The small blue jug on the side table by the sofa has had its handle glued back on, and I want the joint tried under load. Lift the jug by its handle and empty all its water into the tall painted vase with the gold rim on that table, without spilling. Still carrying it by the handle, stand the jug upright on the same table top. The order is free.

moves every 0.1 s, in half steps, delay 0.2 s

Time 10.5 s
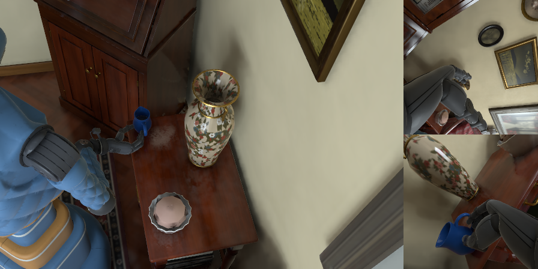C557 R471889497547515587583528451028t517525623i525569625m506569624r485570621e449850404 L411733515563485423424464445096t517513622i529394623m506393625r482393621e318797542

R511502485
R501502476
R495502476502508498500
R497502480506516498500
R497504482506524498500
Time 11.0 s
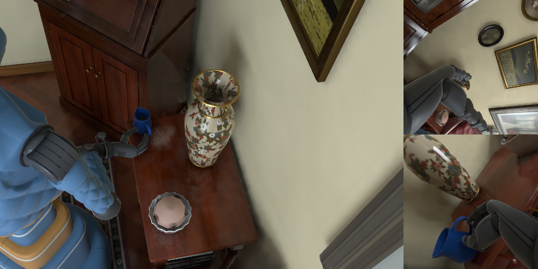C557 R474889493545515588584528453028t517525623i526569625m506569624r485570621e454849399 L411733515563485423424464445096t517513622i529394623m506393625r482393621e318797542

R499504484506526500500
R499504486508526500500
R501504486508526498500
R499504490504520498500
R502502494502512500500e497500516
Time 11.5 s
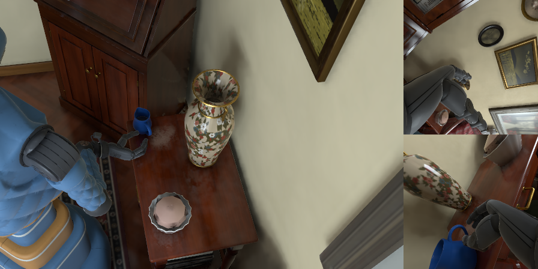C557 R474889489563509577572530437028t517525623i526569625m506569624r485570621e446851403 L411733515563485423424464445096t517513622i529394623m506393625r482393621e318797542

R502502496502506500500
R500502498
hold
hold
hold
hold
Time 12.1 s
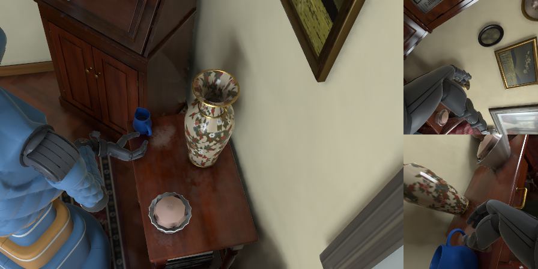C557 R474889488569507572567530432028t517525623i526569625m506569624r485570621e443851407 L411733515563485423424464445096t517513622i529394623m506393625r482393621e318797542

hold
R500504498
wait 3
R504502500500498500500
R510502499502494500500
R520504501502490500500
R526506503502488502500
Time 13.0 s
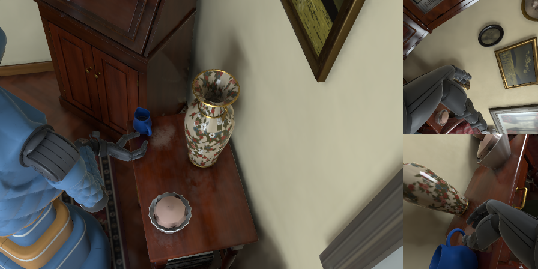C557 R475889488569507572567530433028t517525623i526569625m506569624r485570621e443851406 L411733515563485423424464445096t517513622i529394623m506393625r482393621e318797542

R524506507502490502500
R523504509502492500500
R517502511
R513502511
R511502511
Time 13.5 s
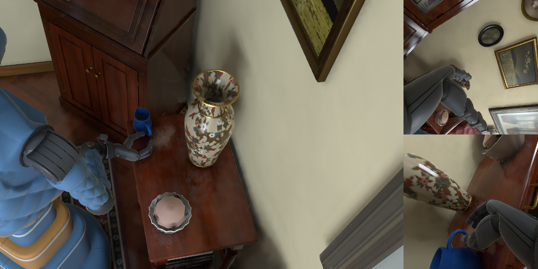C557 R480890490562506578573532439028t517525623i526569625m506569624r485570621e448850404 L411733515563485423424464445096t517513622i529394623m506393625r482393621e318797542

R511502511
R506502508
R502502504
hold
R500500500
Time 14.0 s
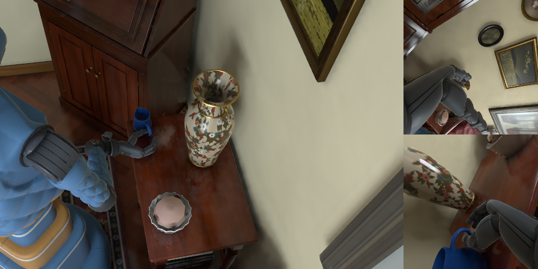C557 R484890493562506578573532440028t517525623i526569625m506569624r485570621e449850406 L411733515563485423424464445096t517513622i529394623m506393625r482393621e318797542

hold
hold
R500502500t500502501i500496500m500498501r500497500
R498502502t500504501i499494500m500496501r500494500
Rt500504500i499494500m500495500
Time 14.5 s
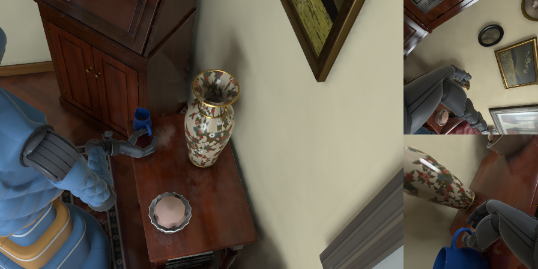C557 R484890493562506578573532440028t517525623i525569625m506569624r485569621e449849407 L411733515563485423424464445096t517513622i529394623m506393625r482393621e318797542

Rt500506500i499494500m500494500r501494500
Rt500505500i499494500m500494500r501494500
Rt500505500i499494500m500494500r501494500
Rt500505500i499493500m500494500r501494500
Rt500505500i499493500m500494500r501494500
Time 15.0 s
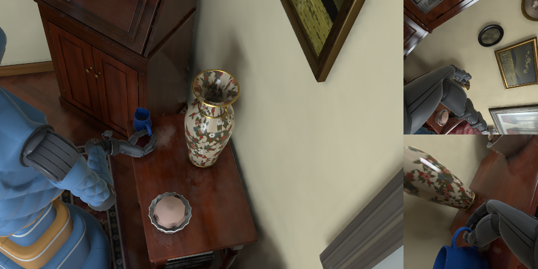C557 R484890494562506578573532440012t517532624i525559625m506561625r486560621e449850407 L411733515563485423424464445096t517513622i529394623m506393625r482393621e318797542

Rt500500499m500494499r501494500
Rt500507498i500494498m500498499r501493499
Rt502519493i499488494m500497497
Rt504530488i499484492m500495497
Rt503525490i499486494
